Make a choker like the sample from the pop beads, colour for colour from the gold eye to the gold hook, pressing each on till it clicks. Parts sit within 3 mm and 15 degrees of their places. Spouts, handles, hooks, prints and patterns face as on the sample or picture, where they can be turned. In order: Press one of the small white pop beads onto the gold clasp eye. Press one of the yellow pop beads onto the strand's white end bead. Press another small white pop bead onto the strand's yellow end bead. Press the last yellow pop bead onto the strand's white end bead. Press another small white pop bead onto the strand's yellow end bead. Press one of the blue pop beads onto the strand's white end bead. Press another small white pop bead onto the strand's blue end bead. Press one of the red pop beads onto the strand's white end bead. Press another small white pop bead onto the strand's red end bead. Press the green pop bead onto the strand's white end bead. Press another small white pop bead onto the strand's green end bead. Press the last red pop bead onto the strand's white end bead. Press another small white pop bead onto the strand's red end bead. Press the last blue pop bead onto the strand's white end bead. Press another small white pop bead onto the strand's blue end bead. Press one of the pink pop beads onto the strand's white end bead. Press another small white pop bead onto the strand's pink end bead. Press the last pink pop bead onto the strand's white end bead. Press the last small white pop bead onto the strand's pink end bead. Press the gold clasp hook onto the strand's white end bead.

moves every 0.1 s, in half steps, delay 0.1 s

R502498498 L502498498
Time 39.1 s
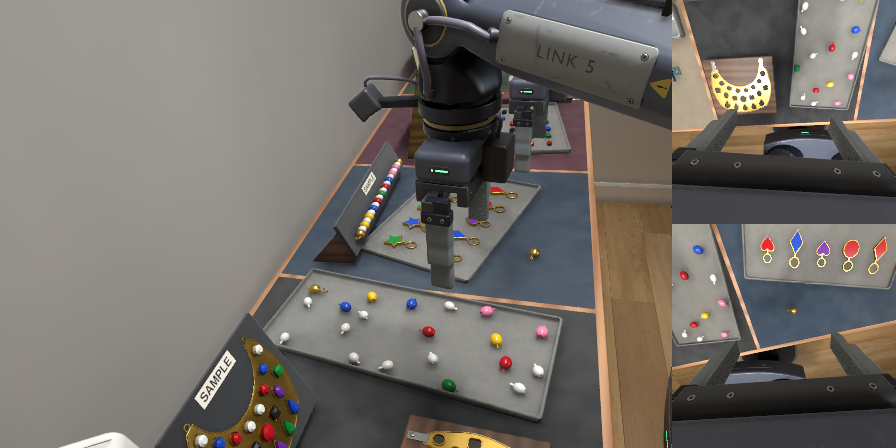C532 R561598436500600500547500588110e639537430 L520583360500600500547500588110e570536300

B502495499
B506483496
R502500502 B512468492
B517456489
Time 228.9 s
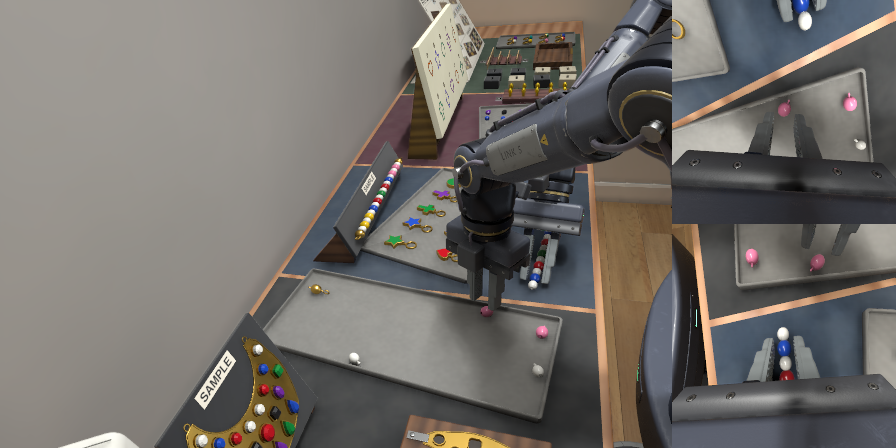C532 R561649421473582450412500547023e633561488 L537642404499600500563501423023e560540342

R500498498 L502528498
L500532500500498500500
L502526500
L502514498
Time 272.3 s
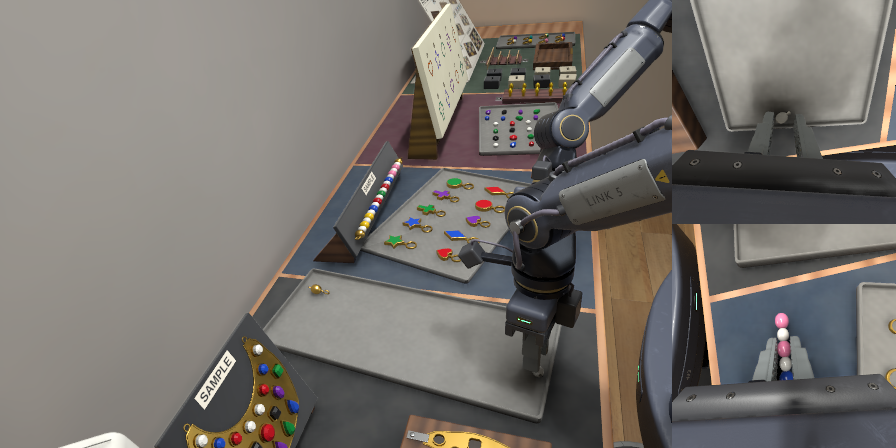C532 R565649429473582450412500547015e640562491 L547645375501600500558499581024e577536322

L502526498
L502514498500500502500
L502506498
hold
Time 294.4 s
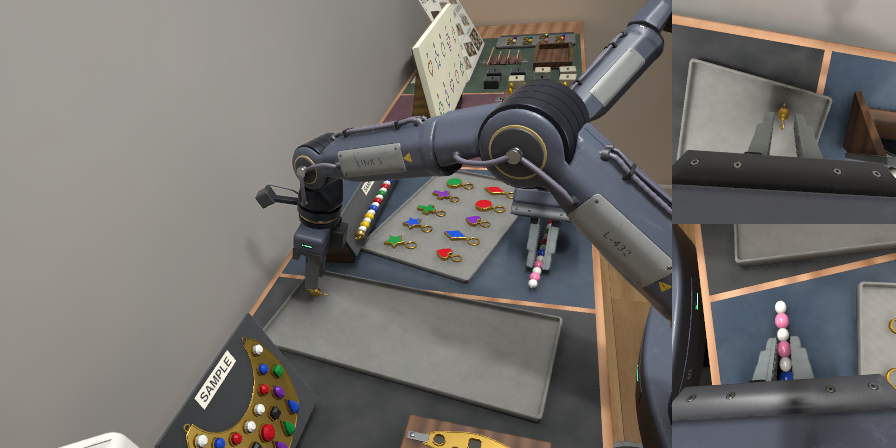C532 R565649429473582450412500547015e641562490 L470642428479598506528500596024e544563379

L500528496500504500500
L500530498500506500500
L500524500
L502514500
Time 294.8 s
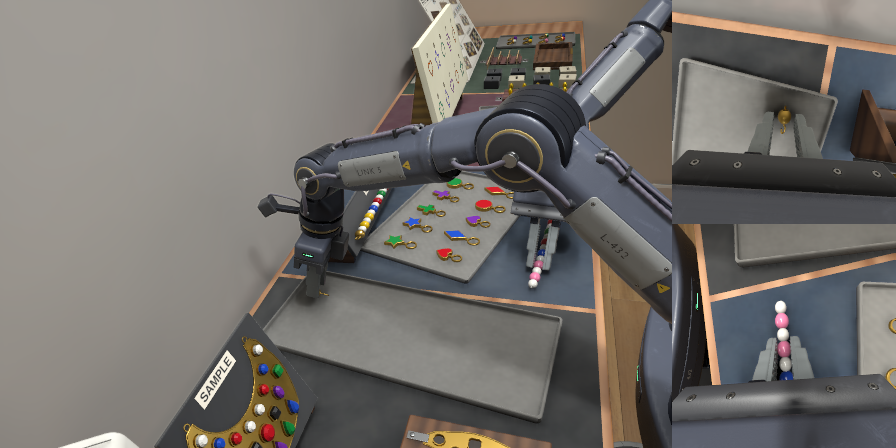C532 R565649429473582450412500547015e641562490 L470647428479598507531500595024e543565379

L502506498
hold
hold
L502498498500500500476
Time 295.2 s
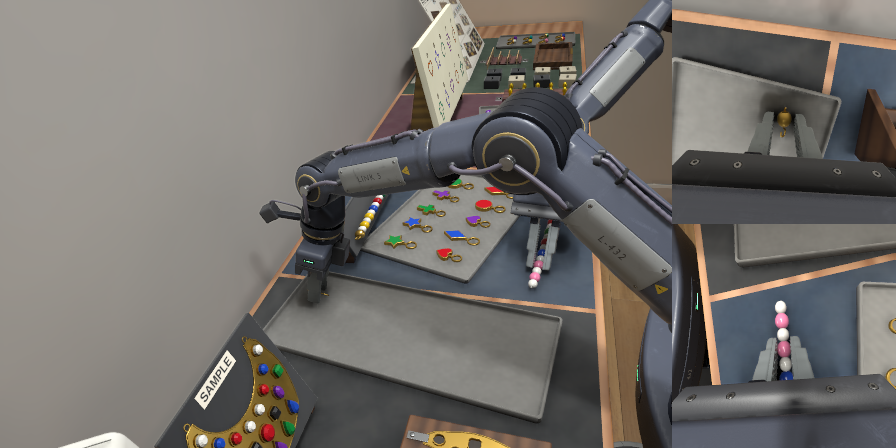C532 R565649429473582450412500547015e641562490 L470649428479598507531500595024e542565380

hold
hold
L500498500
hold
hold
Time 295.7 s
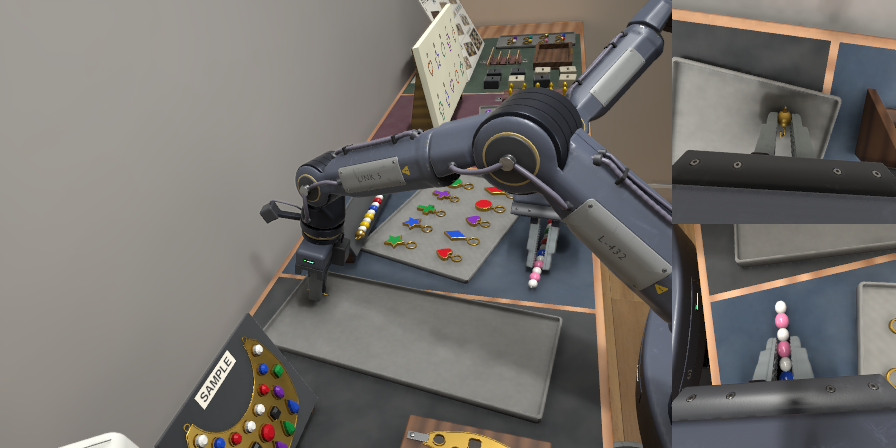C532 R565649429473582450412500547015e641562490 L471649428479598507531500595015e542565380

hold
L502490498
L502480498
L504468496500502500500
L510464495498506500500
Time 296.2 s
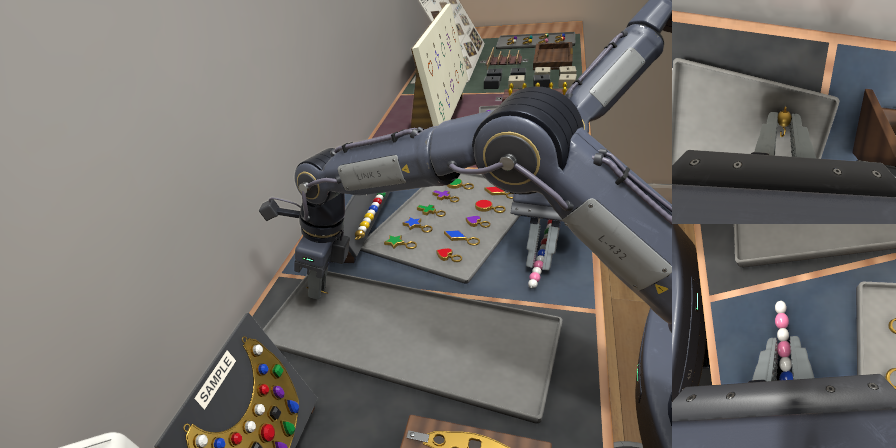C532 R565649429473582450412500547015e641562490 L470647428479598507531500595015e542565380

L529468492496516500500
L551480486494530500500
L576490479490544497500
L594496475488554497500
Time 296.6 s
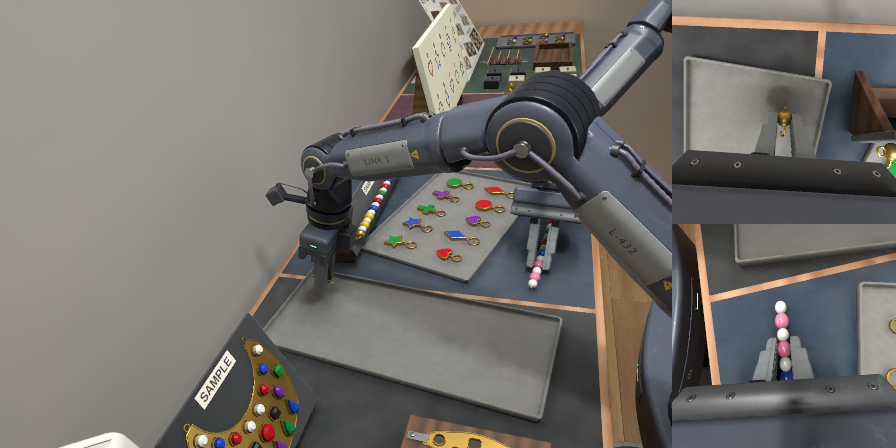C532 R565649429473582450412500547015e641562490 L476642427480598507542502591015e546559376

L602498471486560495500
L606498471486562495500
L606498471486562495500
L606500473488562495500
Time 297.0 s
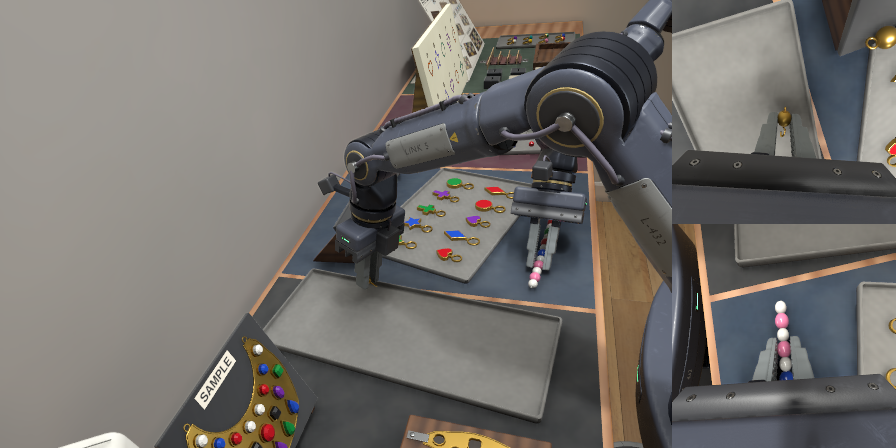C532 R565649429473582450412500547015e641562490 L496641422485599505574508567015e553549368

L604500473490562493500
L604500471490562493500
L604498471490562493500
L604498471492562493500
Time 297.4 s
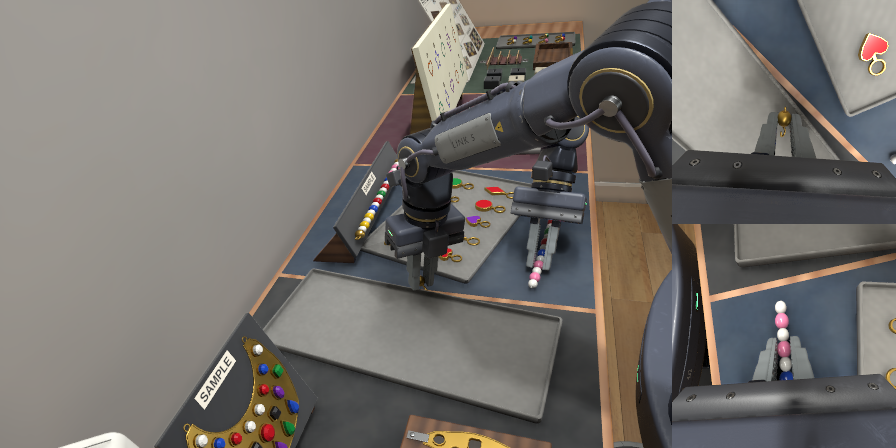C532 R565649429473582450412500547015e641562490 L517642417490599503596508528015e560543359

L604500471494562494500e527480464
L602500473494560494500
L602500475494560494500
L594504477494556494500
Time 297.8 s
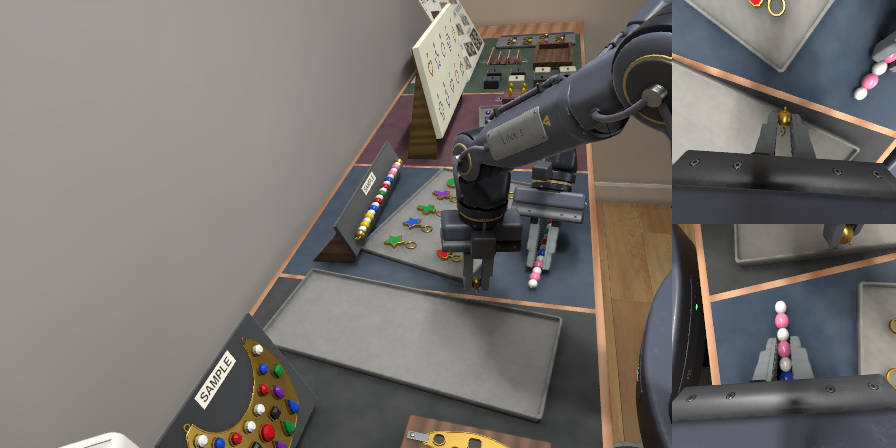C532 R565649429473582450412500547015e641562490 L538642412496600502599505484015e565539351

L573514485496542494500
L552524496498528496500
L532532506
L517534511500504498500
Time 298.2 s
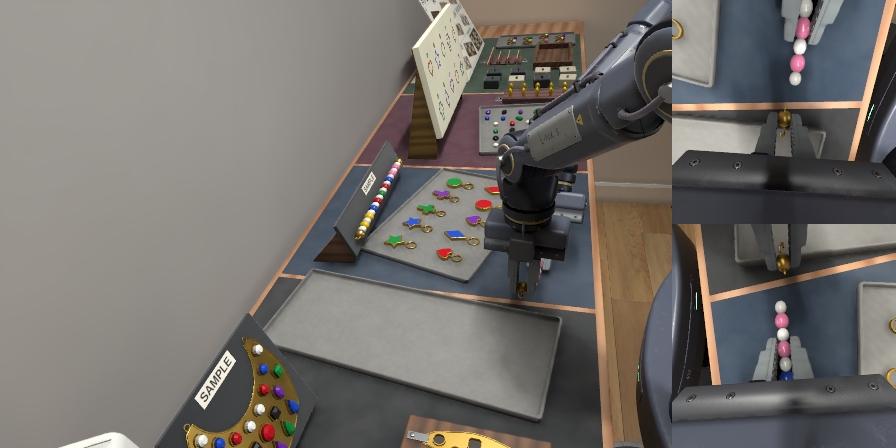C532 R565649429473582450412500547015e640562490 L553644410499600500589501454015e567538349

L507524509
L504514504
hold
hold
